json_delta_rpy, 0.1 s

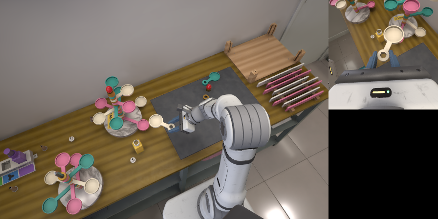R 436 26 242, 29 62 -73, 91 -42 0, 33. Base. Camera 33 199 1193, 46 -17 -87, -42 -91 -5

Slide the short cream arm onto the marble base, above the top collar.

{"arm": {"position": {"x": -0.2, "y": 23.6, "z": 6.0}, "rotation": {"roll": 0.4, "pitch": -0.2, "yaw": 0.9}, "grip": 0.26}}
